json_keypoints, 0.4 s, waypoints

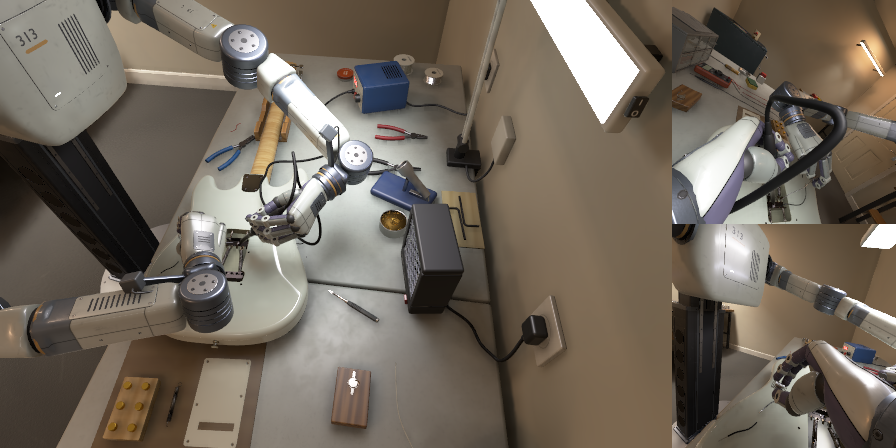R 393 -160 118, -62 30 -72, -18 85 50, 8, tips 15 33 124, 24 56 126, 7 56 125, -10 43 55, -22 42 51. L 525 -113 166, -91 -35 -24, -36 93 -2, 0, tips 14 -49 121, 21 -50 124, 4 -49 123, -13 -59 120, -28 -47 108. Base. Camera 806 -482 716, -19 58 -79, 95 31 0
{"right": {"points": [467.6, -195.4, 204.7, 395.2, -171.8, 110.9, 390.1, -147.8, 125.1], "thumb": [15.3, 33.1, 124.1], "index": [24.5, 56.4, 125.6], "middle": [6.8, 56.4, 125.1], "ring": [-10.0, 42.9, 55.5], "little": [-22.0, 42.1, 50.5]}, "left": {"points": [634.2, -70.9, 194.5, 521.9, -103.6, 165.9, 529.0, -122.3, 166.3], "thumb": [13.9, -49.3, 120.9], "index": [21.2, -50.1, 123.9], "middle": [4.4, -48.5, 123.3], "ring": [-12.8, -59.3, 119.7], "little": [-28.2, -46.9, 108.1]}, "base": [0.0, 0.0, 0.000]}

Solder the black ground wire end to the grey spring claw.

{"right": {"points": [467.5, -194.9, 206.0, 394.4, -167.7, 114.3, 390.8, -150.7, 124.4], "thumb": [15.7, 45.1, 120.3], "index": [22.8, 49.8, 123.4], "middle": [5.8, 49.7, 122.3], "ring": [-10.2, 42.7, 55.6], "little": [-21.4, 41.7, 50.9]}, "left": {"points": [634.2, -70.9, 194.5, 521.9, -103.7, 165.9, 529.0, -122.4, 166.4], "thumb": [26.0, -81.0, 100.0], "index": [19.1, -25.0, 108.7], "middle": [4.9, -40.6, 118.1], "ring": [-11.1, -51.4, 116.5], "little": [-27.1, -46.9, 108.1]}, "base": [0.0, -0.1, 0.000]}
